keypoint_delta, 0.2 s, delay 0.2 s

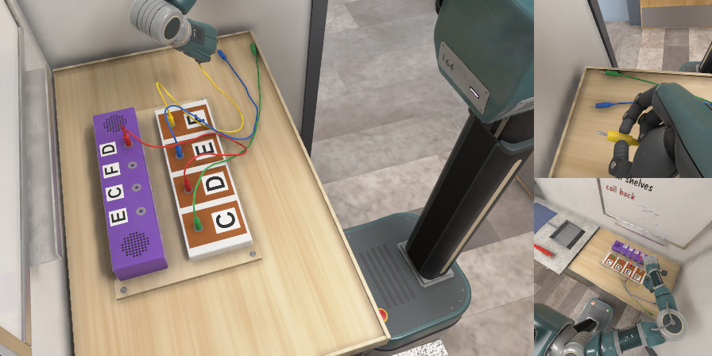R -174 701 864, -37 73 57, 93 32 19, 1, tips 18 35 106, 20 56 108, 7 45 62, -10 42 56, -22 41 51. Base. Camera 824, 0 82 58, 100 1 0

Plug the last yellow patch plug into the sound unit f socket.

R507475444462451515447460510t501506497i500494496m500500500r500500500l501500501
